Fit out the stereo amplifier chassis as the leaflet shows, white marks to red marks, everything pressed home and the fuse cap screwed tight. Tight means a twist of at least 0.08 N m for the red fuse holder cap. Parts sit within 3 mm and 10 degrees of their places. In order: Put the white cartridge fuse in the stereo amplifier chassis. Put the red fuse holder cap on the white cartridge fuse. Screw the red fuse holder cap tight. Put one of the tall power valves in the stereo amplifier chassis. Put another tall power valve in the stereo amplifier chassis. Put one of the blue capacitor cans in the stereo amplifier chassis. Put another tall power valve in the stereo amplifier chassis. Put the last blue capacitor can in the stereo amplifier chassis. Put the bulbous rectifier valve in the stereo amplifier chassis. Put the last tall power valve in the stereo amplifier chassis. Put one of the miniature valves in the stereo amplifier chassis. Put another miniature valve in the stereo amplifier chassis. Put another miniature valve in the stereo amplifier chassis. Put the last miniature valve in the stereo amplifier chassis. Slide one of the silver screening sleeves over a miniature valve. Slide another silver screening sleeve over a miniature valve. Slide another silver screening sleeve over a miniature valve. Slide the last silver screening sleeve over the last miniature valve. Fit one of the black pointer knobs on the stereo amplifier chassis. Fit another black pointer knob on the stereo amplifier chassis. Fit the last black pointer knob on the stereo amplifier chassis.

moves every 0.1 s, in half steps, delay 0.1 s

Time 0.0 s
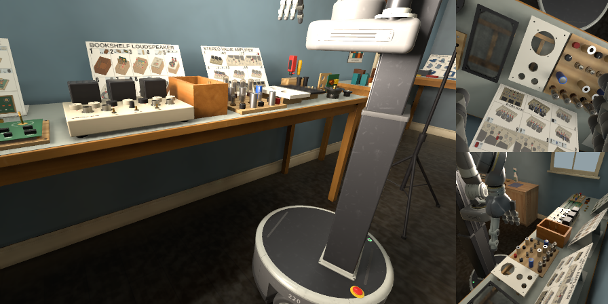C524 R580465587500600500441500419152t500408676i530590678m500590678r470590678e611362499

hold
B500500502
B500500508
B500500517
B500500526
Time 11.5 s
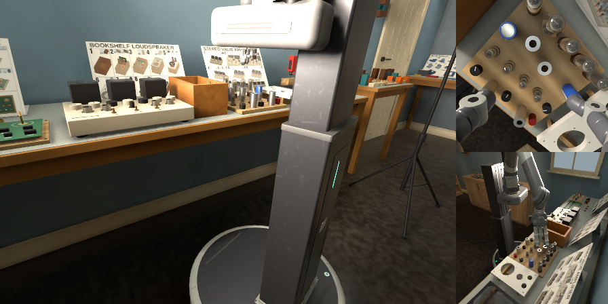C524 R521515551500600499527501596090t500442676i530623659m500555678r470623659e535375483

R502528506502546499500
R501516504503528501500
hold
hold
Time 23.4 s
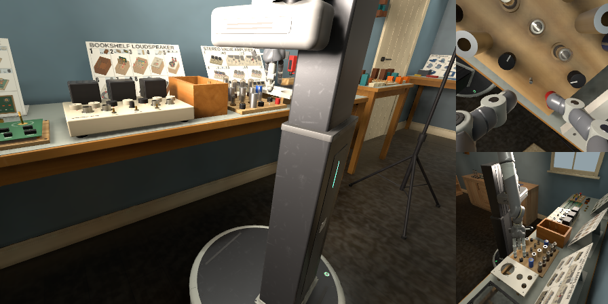C524 R553539537500600501531499595038t500468676i530624657m500529678r470620661e553384491

R500498500498574501500
R498502501498574501500r500501499
R500504500500574500500
R502504499500574500500
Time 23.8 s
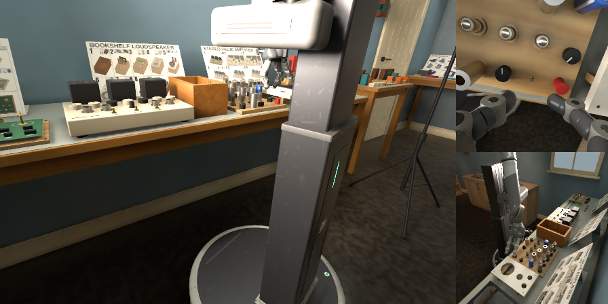C524 R552539536500600500577500564038t500468676i530624657m500530678r470624657e548382490

R500504500500574500500
R498502501499574498500r500502498
R499502498499572498500
R499504498502568499500
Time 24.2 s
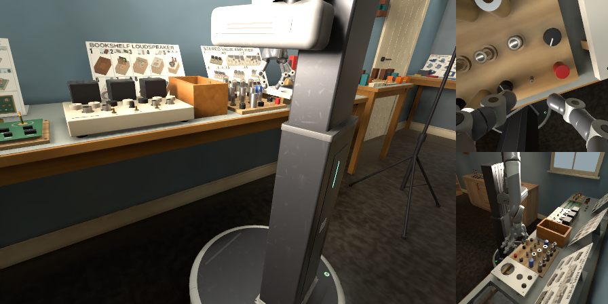C524 R553540536500600500599500512038t500468676i530624657m500530678r470623659e542383492

R500504500502556499500
R500502500500538500500e492502502
R500502500500518500500
hold
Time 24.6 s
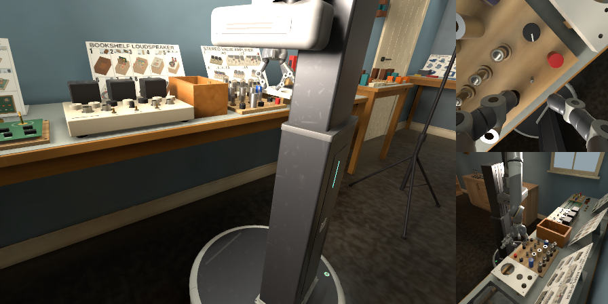C524 R553540536500600500597500474038t500468676i530624657m500530678r470623659e538383493

R499500498500500500500
hold
R500504500t500505500m500495500r500502498
R500518500m500496500
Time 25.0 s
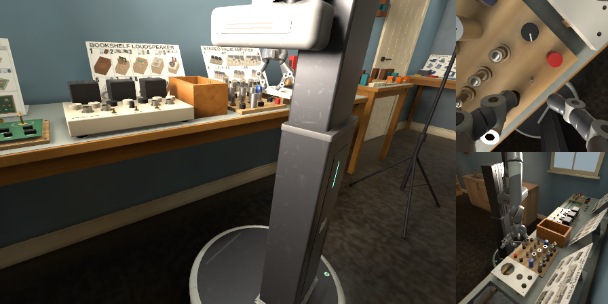C524 R553540536500600500596500474038t500468676i530624657m500530678r470623659e538383493

R500534500t500505499i500498502m500493498r500501499
R500548500t500504500i500501500m500496500r500502498
R500554500t500505500m500495500r500503497
R502550499
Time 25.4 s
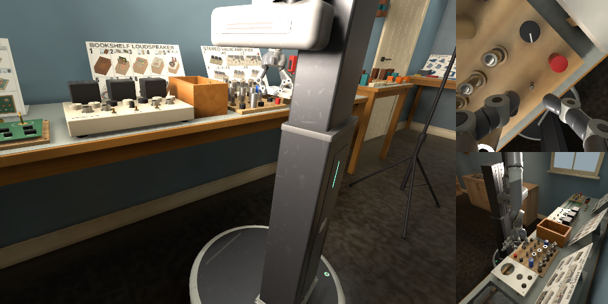C524 R553549536500600500596500474027t500473676i530625657m500523677r470621660e539388498

R500540500t500505500m500496500
R500528500t500504499i500498502m500494498r500503498
R500518500t500509497i500495505m500487495r500499501
Rt500503499i500499501m500496499r500503497
